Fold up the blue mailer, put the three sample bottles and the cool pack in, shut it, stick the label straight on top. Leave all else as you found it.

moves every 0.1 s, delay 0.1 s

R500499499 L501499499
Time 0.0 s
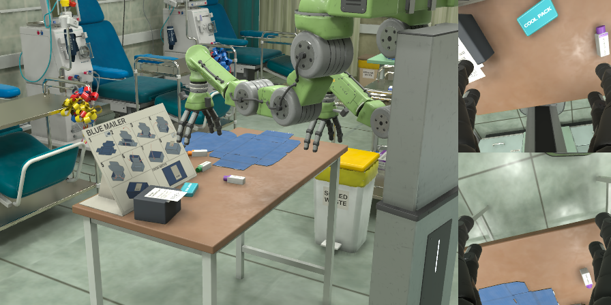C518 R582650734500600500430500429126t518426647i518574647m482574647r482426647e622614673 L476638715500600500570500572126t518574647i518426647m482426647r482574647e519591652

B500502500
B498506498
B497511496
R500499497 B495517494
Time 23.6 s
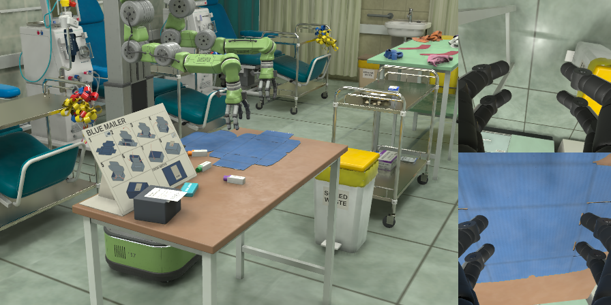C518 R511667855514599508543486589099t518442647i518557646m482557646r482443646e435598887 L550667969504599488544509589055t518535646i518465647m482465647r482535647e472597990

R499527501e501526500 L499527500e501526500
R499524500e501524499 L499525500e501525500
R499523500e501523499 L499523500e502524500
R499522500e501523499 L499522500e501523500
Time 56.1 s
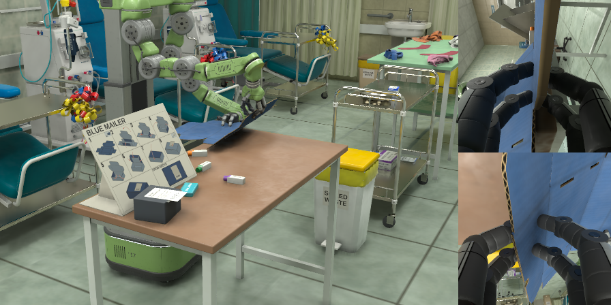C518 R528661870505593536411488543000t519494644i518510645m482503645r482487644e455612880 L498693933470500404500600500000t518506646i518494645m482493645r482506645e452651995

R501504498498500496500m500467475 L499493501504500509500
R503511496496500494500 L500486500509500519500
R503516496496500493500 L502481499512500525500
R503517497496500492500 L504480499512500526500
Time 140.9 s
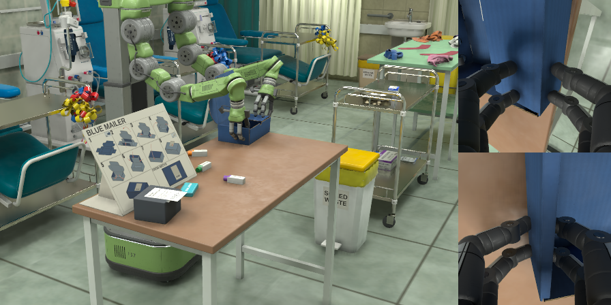C518 R513686864510598516543481588003t518492642i518511641m482511642r482491642e440638887 L539676914479589459541546579035t518525646i518474647m482475646r482524647e486637974

L500521499513500494500i500501500
L499522499509500496500m500500501
L499517500505500498500
Lm500497503
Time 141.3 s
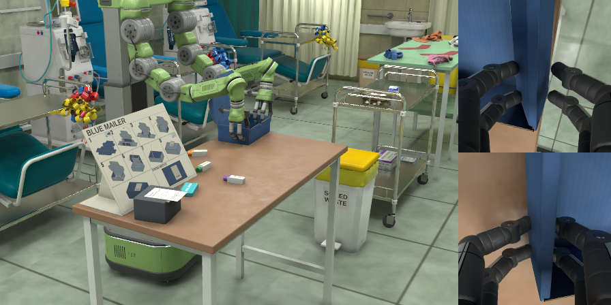C518 R513686864510598516543481588003t518492642i518511641m482511642r482491642e440638887 L540682914489597478545525586033t518525647i518476647m482479645r482524647e484638969

L500504501
Lm500498502
Lt500497500m500500501r500497500
Lt500494500m500501500r500495500
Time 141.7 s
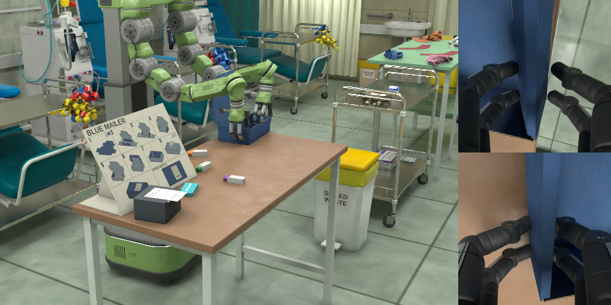C518 R513686864510598516543481588003t518492642i518511641m482511642r482491642e440638887 L540684914490597479545523586034t518525647i518475647m482476647r482524647e483638969

L501502502m500501499
L501502502500500501500t500494500r500495500
L501502502499500501500t500494500r500495500
L501501503t500494500r500495500
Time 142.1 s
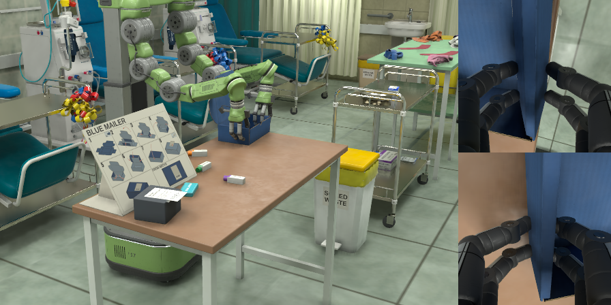C518 R513686864510598516543481588003t518492642i518511641m482511642r482492642e440638887 L540684914489597479545524586028t518518647i518475647m482475647r482519647e484638969

L501501503499500501500t500493497i500511497m500511497r500491497
L501501502499500501500t500483491i500530488m500530488r500475488
L501500501498500501500t500473483i500544475m500545475r500462475
L501499502495500502500t500472483i500543475m500543474r500461474
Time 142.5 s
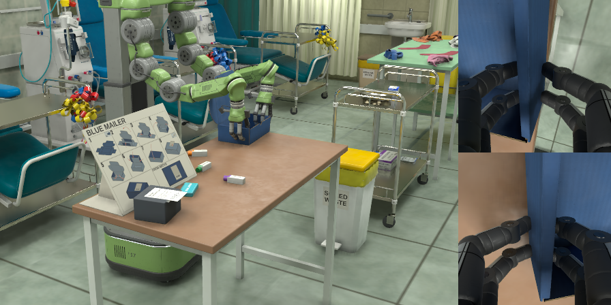C518 R513686864510598516543481588003t518492642i518511641m482511642r482492642e440638887 L540685915488597478545525586017t518513645i518480645m482481645r482514645e484639969

L501499502491500504500i500541476m500541475
L501499502489500506500
L501499501490500505500t500475485r500463476
L500502500497500502500i500536478m500536477
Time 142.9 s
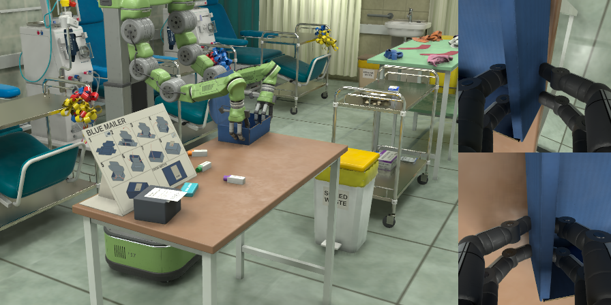C518 R513686864510598516543481588003t518492642i518511641m482510642r482491642e440638887 L540684916483593466543538582006t518509643i518487643m482488643r482510643e485639972

L499504498504500499500t500478487i500531481m500531481
L499506497507500497500
L499506497507501496500
L498508497508501496500
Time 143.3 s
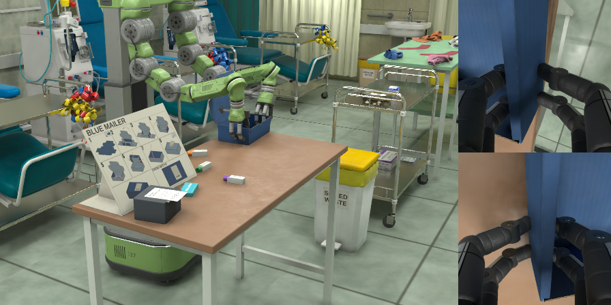C518 R513686864510598516543481588003t518492642i518511641m482511642r482491642e440638887 L540686916486595472543532584004t518508643i518488643m482489643r482509643e484639972

L498510497508500497500
L499511497
L499510498502500500500t500478486m500531480
hold
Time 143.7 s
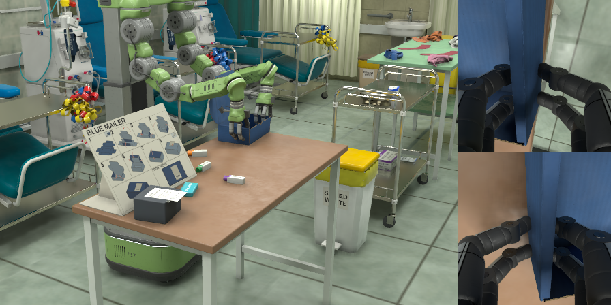C518 R513686864510598516543481588003t518492642i518511642m482511642r482491643e440638887 L540686916490597480545523587004t518508643i518489642m482489642r482509643e484639969

hold
L499510498501500500500t500488494i500517492m500517492r500482490
L499511498503500500500t500500501i500501500m500501500r500499500
L499511499504500499500t500501500i500499500m500499500r500501500
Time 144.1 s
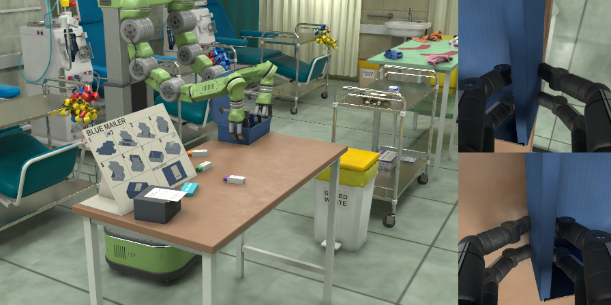C518 R513686864510598516543481588003t518492642i518511642m482511642r482491642e440638887 L540686916491598481545521587004t518509643i518489642m482489642r482509643e483639969

L499510499503500499500t500502500m500499500r500501500
L499507499503500499500t500502500i500499501m500499501r500502501
Re497503502 L499500499503500500500t500502501i500499501m500499501r500502501e500503497
L499486499503500500500t500502501r500502501
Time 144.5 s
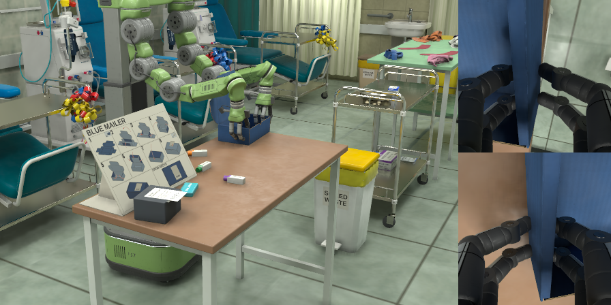C518 R513686864510598516543481588003t518492642i518511642m482511642r482492642e440638887 L540686916493599485546517587008t518510643i518486642m482487643r482511643e483639968

L499471499502500499500t500502501
L500461499502500499500t500501500
L501463501502500499500m500500499
L505475508
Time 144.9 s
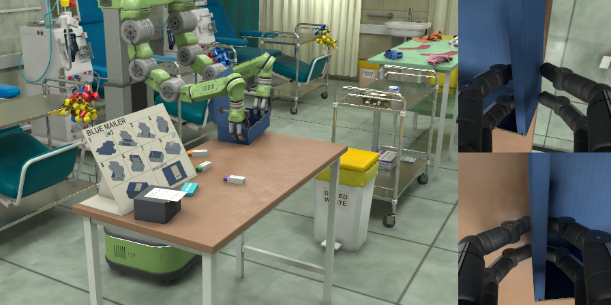C518 R513686863510598517544481588003t518492642i518511641m482510641r482491643e439638887 L540674915494599488546513588013t518513644i518484644m482484644r482512643e484636966

L508489515501500500500t500499500i500503498m500504498
L507499514i500506497m500506497
R495512501 L504505508i500510496m500511496
L503508505i500514494m500514494
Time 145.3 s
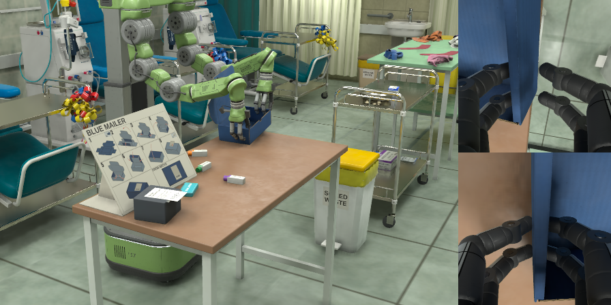C518 R514686865510598517543480588003t518493642i518512641m482511642r482492642e439638887 L542671918494599489546513588020t518512643i518476646m482476646r482512643e485633967

L502507504i500516494m500516494
L502507504i500516493m500517493
L502507504i500517493m500518493
Li500517493m500518493
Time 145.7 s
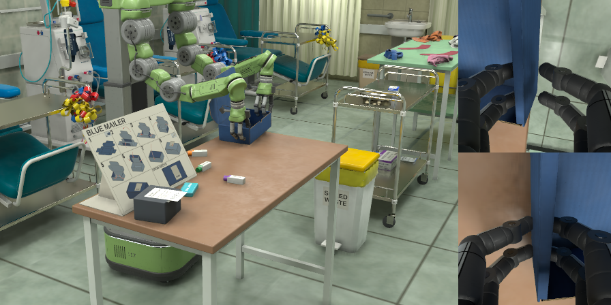C518 R514686865510598517543480588003t518494642i518513641m482512642r482493642e439638887 L542675918494599489546513588016t518512643i518480644m482480644r482512643e485634967

L502501504i500517493m500518493
Li500517493m500518493
Li500517492m500518492
L503500505t500502500i500515492m500516492r500502500
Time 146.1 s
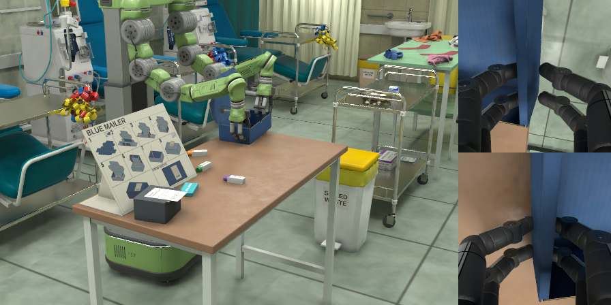C518 R514686865510598517543480588003t518494642i518513642m482512642r482493642e439638887 L541675918494599489546513588013t518512643i518483643m482483643r482512643e484635967

R495510499 L503501503t500512502i500505497m500506497r500512502
R496507500500500501500 L503503501t500519503i500496500m500497500r500518503
R498505500 L503504499i500491502m500492501r500517503
R499503500500500500500i500468482m500468481 L501503497t500511501i500488502m500489501
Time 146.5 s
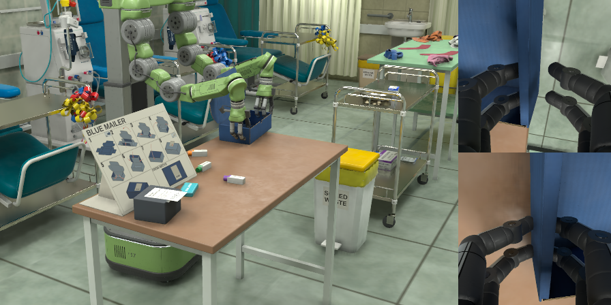C518 R514686865510598518543480588003t518494642i518513642m482512642r482493642e439638887 L542676918494599489546512588028t518525646i518482643m482482643r482524646e485635967

R499502500 L499491497i500487503m500488502r500506500
L499478499m500490502r500503500
R498501500 L499471500i500495502m500493502
Re500501500 L501472505i500498501m500496502e503478500
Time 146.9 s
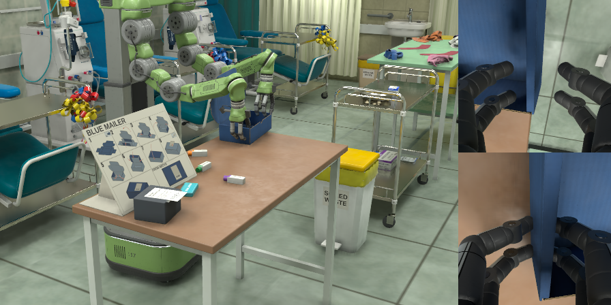C518 R514686865510598518543479588003t518494642i518513642m482512642r482493642e439638887 L542671917494599489546512588048t518532646i518469646m482470645r482532646e485633966

R498500500 L510475523
L519479544500500499500
R499499501 L523487556499500498500
R497498502500502500500 L524492559499500498500
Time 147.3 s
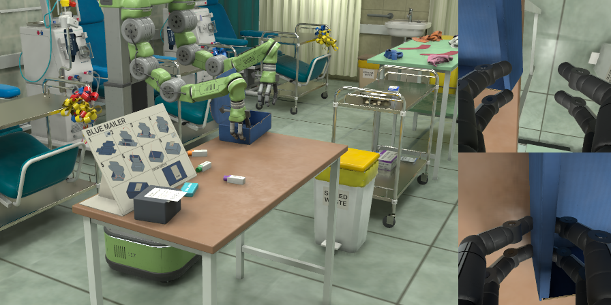C518 R514686865510598518543480588003t518494642i518513642m482512642r482493643e439638887 L548661929496599489546512588049t518533646i518467646m482467647r482533646e487626970

R487496503500514500500 L524495560500500498500
R475495504500528499500 L524496559500500497500
R470496508500535499500 L523498559500500497500
R471497512500536500500 L521499555500500497500
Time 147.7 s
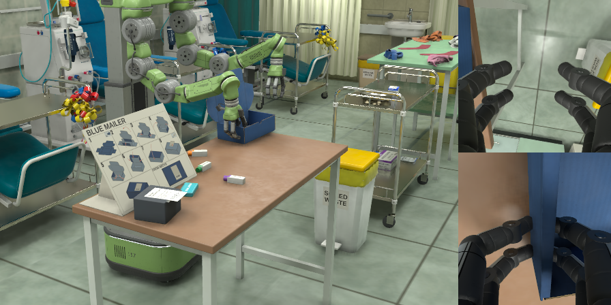C518 R508685866515598514566480573003t518493643i518512642m482512642r482493642e433640890 L559659954499599487546512588049t518533646i518467646m482467647r482533646e490625981

R476498517500536500500 L513499535
R481500521501536500500e473508517 L505500513
R485501523501536500500 Le493483500
R488500525501536500500
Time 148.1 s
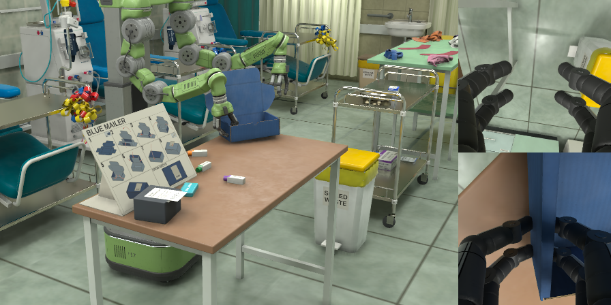C518 R498684874520598504593480529003t518493643i518512642m482512642r482493642e418644899 L564660966500599487547511588049t518533646i518467646m482467647r482533646e493625987

R492499528501536500500 Le492482500
R497500530501536500500 Le492482501
R503499531501536500500
R508499531501537499500
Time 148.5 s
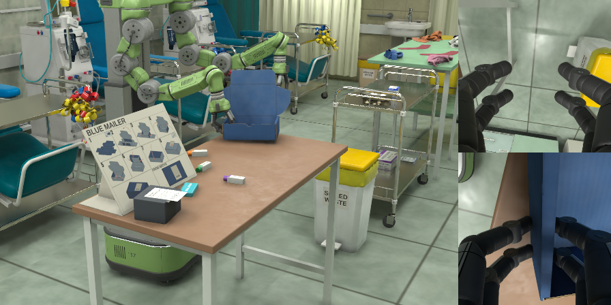C518 R496684885519598493595480478003t518493643i518512642m482512642r482493642e411644904 L564659966501599487546511588049t518533646i518467646m482467647r482533646e493626987

R513500530501536499500
R518500529501536499500
R522499527500536499500
R525499525500537499500
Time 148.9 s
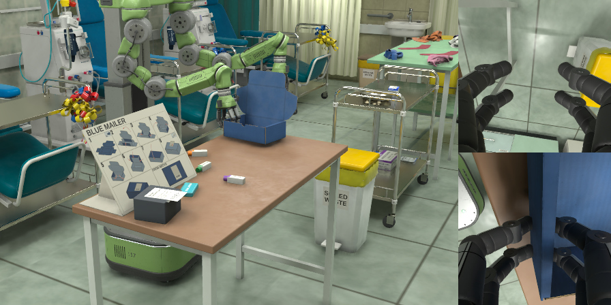C518 R503684898513598485571480432003t518493643i518512642m482512642r482493642e417640906 L564659966501599487546511588049t518533646i518467646m482467647r482533646e493626987

R529498522501537499500
R532499519501536499500e546484509
R535499516500536499500
R536499512500536499500
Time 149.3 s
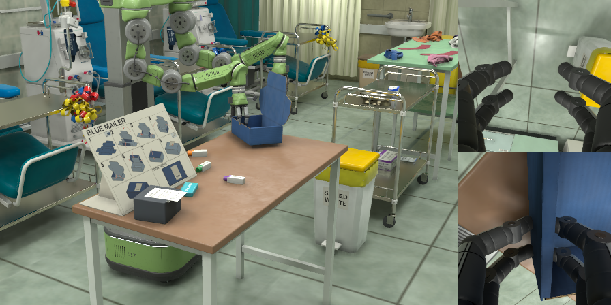C518 R516685907503598480526480406003t518493643i518512642m482512642r482493642e435633910 L564659966501599487546511588049t518533646i518467646m482467647r482533646e493626987

R538499507500536498500
R538502502500536498500e528485502 Le493480501
R537503497500534498500
R534504494500532500500t501521486e552460498 L498498500500500499500
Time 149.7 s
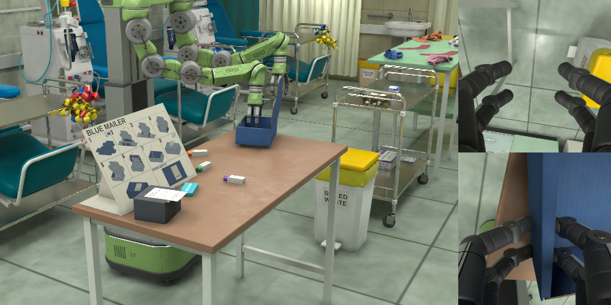C518 R532685909494598481475480405003t518493643i518512642m482512642r482493642e456624913 L564659966500599487546511588049t518533646i518467646m482467647r482533646e492623987

R523503494500523499500e537466497
R509501496
R500501498500502499500
L498498499
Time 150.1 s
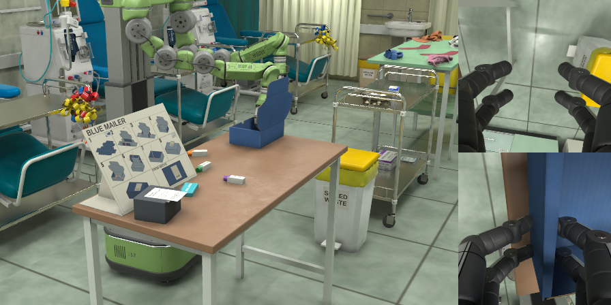C518 R540686908489598483451480415003t519494642i518513642m482512642r482493642e471611912 L564659966501599487546511588049t518533646i518467646m482467647r482533646e491621987

hold
hold
hold
hold
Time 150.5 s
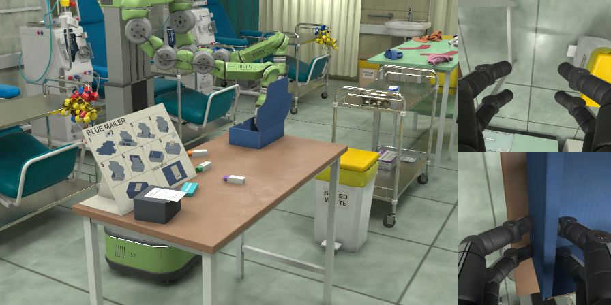C518 R540686908489598483451480415003t519493642i518513642m482512642r482493642e471611912 L564659966501599487546511588049t518533646i518467646m482467647r482533646e491621987

L497498499
hold
hold
hold
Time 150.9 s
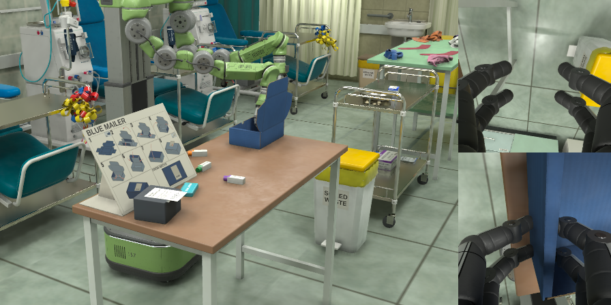C518 R540686908489598483451480415003t519493642i518513642m482512642r482493642e471611912 L564659966501599487546511588049t518533646i518467646m482467647r482533646e491621987

Rt500514492i500478489m500478489r500523487
R498500500t500503498i500494498m500494498r500506497
Rt500499500i500500501m500501500r500499500
R499499500t500499500i500501500m500501500r500499500
Rt500498500i500501500m500501500r500499500
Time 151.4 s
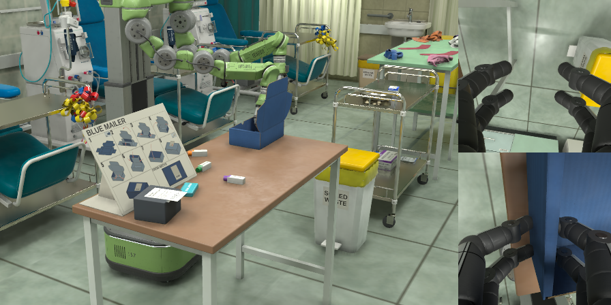C518 R540686908489598483451480415006t519492643i518514643m482514643r482492643e471611912 L564659966501599487546511588049t518533646i518467646m482467647r482533646e491621987

R499497501t500498500i500501500m500501500r500498500
R499487501t500490501i500508501m500508501r500489501
R498475500t500482503i500518502m500517502r500478502
R498469499t500478503i500522503m500520503r500477503
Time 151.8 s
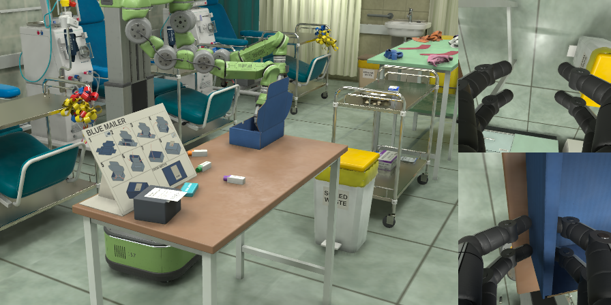C518 R541684908489598483451480415012t519488643i518517644m482516643r482488643e471610912 L564659966501599487546511588049t518533646i518467646m482467647r482533646e491621987

R497469500t500483502i500515502m500515502
R498469500i500506501m500507501
R496472497501497500500
R485482483503481503500r500498500
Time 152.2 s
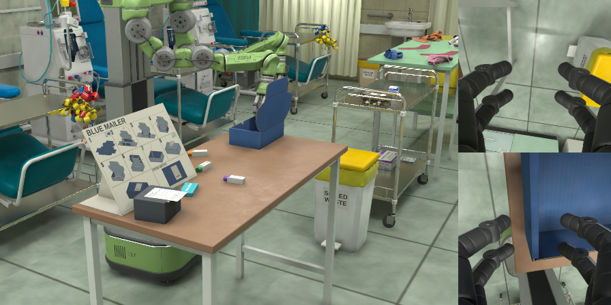C518 R540671908489598483451480415053t519466646i518536646m482535646r482467646e470605912 L564659966501599487546511588049t518533646i518467646m482467647r482533646e491621987

R473492468505463505500e475520483
R467498460507455507500e471526480
R465498459507452507500e471523480
R466498459507452507500e473520481
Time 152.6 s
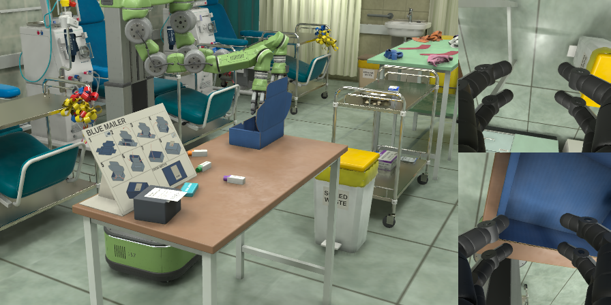C518 R532666898491599485493485401054t519465646i518535646m482535646r482465646e460611907 L564659966501599487546511588049t518533646i518467646m482467647r482533646e491621987

R467499460506452506500e476520482 Le502500500
R467499460506452506500e475514483
R467498460506453505500e476507484
R467498460506453505500e477503485
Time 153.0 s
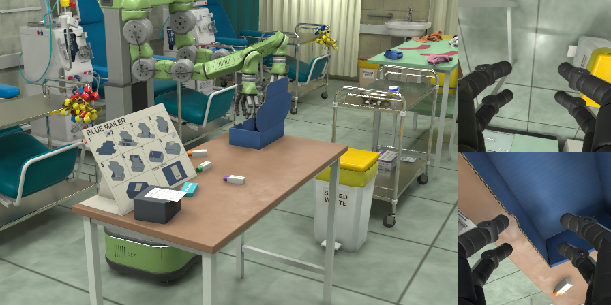C518 R518665881492599489560496420054t519465646i518535646m482535646r482465646e448619899 L564659966501599487546511588049t518533646i518467646m482467647r482533646e491621987

R466499460505452504500e477501486 Le501501500
R467498460505452503500
R466499460505452503500
R467498461504452503500
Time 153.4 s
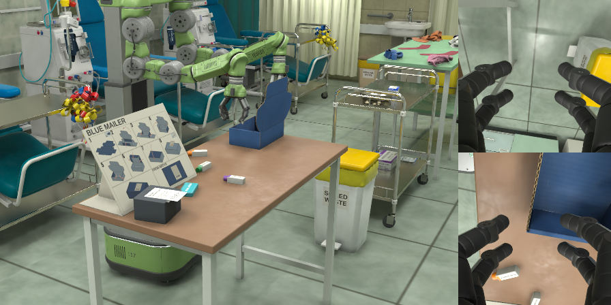C518 R504664864494600492597504478054t519465646i518535646m482535646r482465646e437621894 L564659966501599487546511588049t518533646i518467646m482467647r482533646e491621987

R467498461504452502500
R468498461504452502500
R467499461503452501500
R467497461503452500500
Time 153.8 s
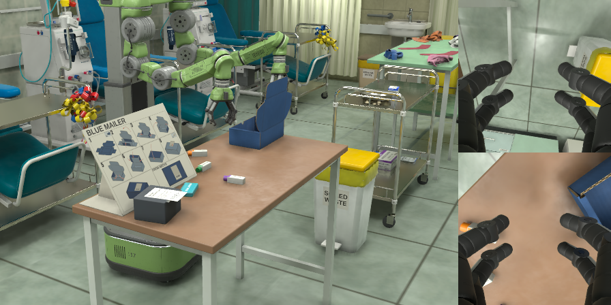C518 R490664848496600496588505547054t519465646i518535646m482535646r482465646e430626888 L564659966501599487546511588049t518533646i518467646m482467647r482533646e491621987

R467498461502452500500
R468500462502452500500
R470506465502453500500
R477521473501459500500
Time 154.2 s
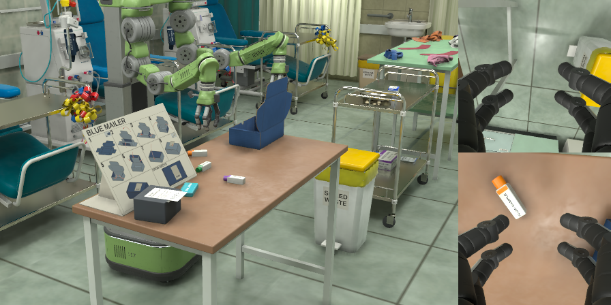C518 R477664831499600498537502593054t519465646i518535646m482535646r482465646e426629882 L564659966501599487546511588049t518533646i518467646m482467647r482533646e491621987

R485535483500468500500
R493526493500482500500
R497509499
hold
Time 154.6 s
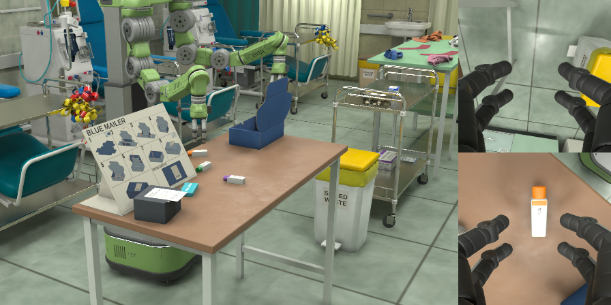C518 R470674823500600501491499600054t519465646i518535646m482535646r482465646e424638878 L564659966501599487546511588049t518533646i518467646m482467647r482533646e491621987

hold
hold
hold
R501511504500502500500t500504500i500495500m500495500r500505500
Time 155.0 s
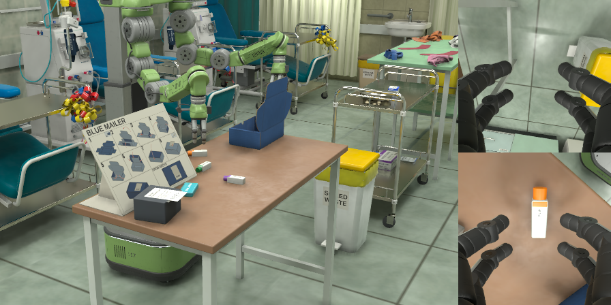C518 R470674823500600500491500600054t519465646i518535646m482535646r482465646e424639878 L564659966501599487546511588049t518533646i518467646m482467647r482533646e491621987

R502523507500504499500
R501528506
R499527503500501500500t500504500i500495500m500495500r500505500
R499521501t500504500i500495500m500496500r500505500
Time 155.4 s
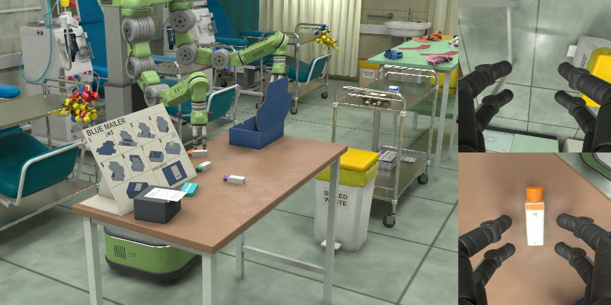C518 R470682825500600500494500600046t519469646i518531646m482531646r482469646e422644880 L564659966501599487546511588049t518533646i518467646m482467647r482533646e491621987

R499515500m500496500
R499507500t500504500i500496500m500496500r500504500
Rt500504500i500496500m500496500r500504500
Ri500496500m500496500r500504500
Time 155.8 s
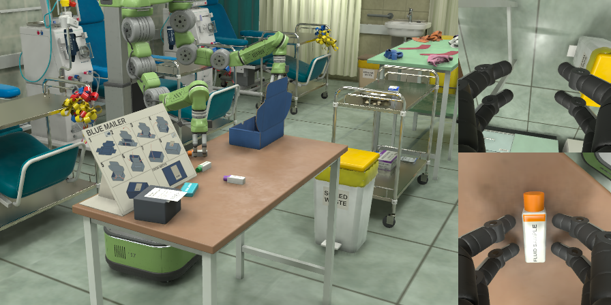C518 R470689824500600500494500600037t519473646i518527646m482527646r482474646e422646881 L564659966501599487546511588049t518533646i518467646m482467647r482533646e491621987

Rt500504500i500496500m500496500r500504500
Ri500496500m500496500r500504500
Rt500504500i500496500m500496500r500504500
Rt500504500i500496500m500496500r500504500
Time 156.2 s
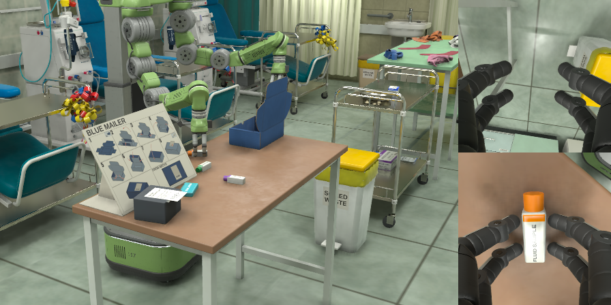C518 R470689825500600500494500600028t519478646i518522646m482522646r482478646e422646881 L564659966501599487546511588049t518533646i518467646m482467647r482533646e491621987

Ri500496500m500496500r500504500
Rt500503500i500496500m500496500r500504500
Rt500501500i500498499m500498499r500502499
R500497501t500505498i500492497m500492497r500508497e502505497
R500484501t500509497i500486495m500486495r500514495
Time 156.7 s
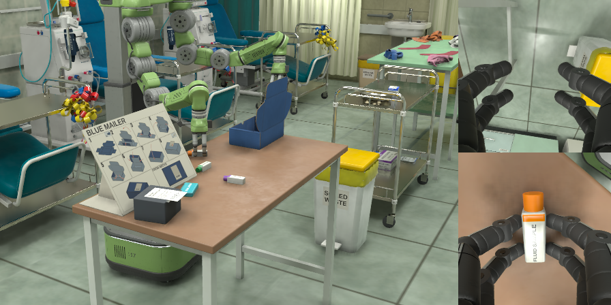C518 R470689825500600500494500600021t519481646i518519647m482519647r482481647e422646881 L564659966501599487546511588049t518533646i518467646m482467647r482533646e491621987

R499469500t500511496i500484494m500484494r500516494
R499457500499501500500
R501453502499503500500
R512455510498506501500
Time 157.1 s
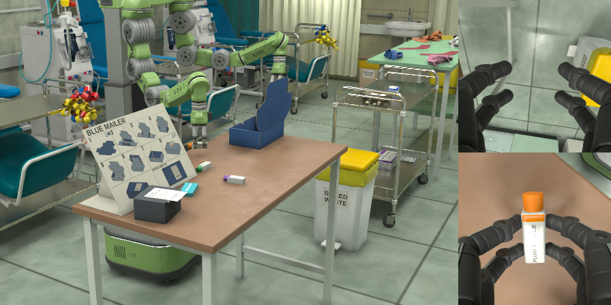C518 R470678824500600499495501600019t519482646i518517646m482517646r482482646e423643880 L564659966501599487546511588049t518533646i518467646m482467647r482533646e491621987

R524462519497509501500
R535477526496511501500
R543491531495512501500
R546498534495513501500
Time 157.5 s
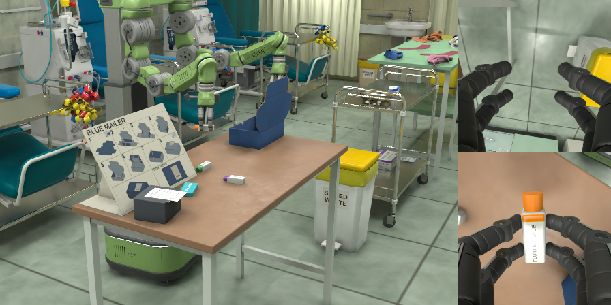C518 R480663831499600495507505600019t519482646i518517646m482517646r482482646e427630882 L564659966501599487546511588049t518533646i518467646m482467647r482533646e491622987

R546499534495513501500
R545499534495513501500
R545498534495512500500
R545499534495512500500
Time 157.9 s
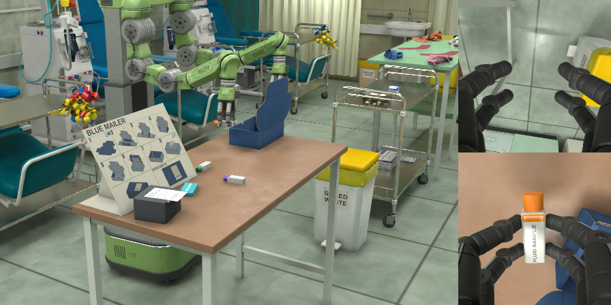C518 R500663845494599488526513596019t519482646i518517646m482517646r482482646e439627887 L564659966501599487546511588049t518533646i518467646m482467647r482533646e491622987

R546499533495512500500
R546501533495512500500
R543505531495512500500
R531515523497509500500
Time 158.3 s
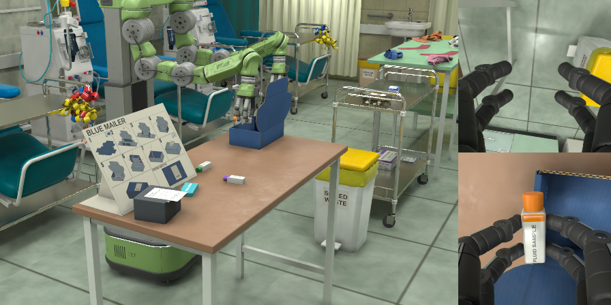C518 R520663859490598482542521588019t519482646i518517646m482517646r482482646e454620891 L564659966501599487546511588049t518533646i518467646m482467647r482533646e491622987

R517525513498505499500
R506532505
R500534501
R498535499
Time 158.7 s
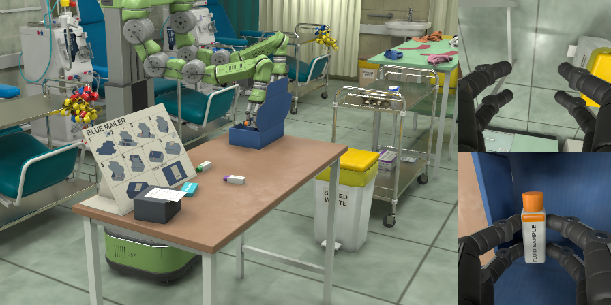C518 R529673866487597479550525583019t519482646i518517646m482517646r482482646e462620894 L564659966501599487546511588049t518533646i518467646m482467647r482533646e491622987

R498534498
R498524499
R498513500
R498505500
